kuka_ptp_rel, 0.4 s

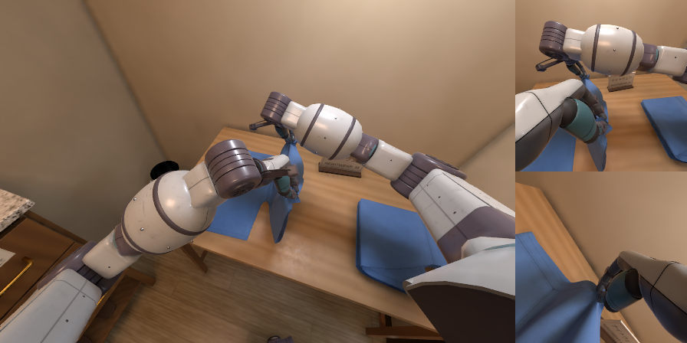R joints 65 43 -54 102 20 -102 52, 734 -328 177, -15 -36 -92, 93 -38 -1, 0, tips 22 55 150, 29 73 154, 7 66 152. L joints 59 19 -60 133 38 -87 71, 423 -197 267, -26 -41 -88, -90 43 7, 0, tips 23 -51 150, 30 -71 154, 6 -72 153. Torso joints 522. Base. Head -16 50. Camera 159 -21 712, 62 -18 -76, -27 -96 0

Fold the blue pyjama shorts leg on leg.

; hold
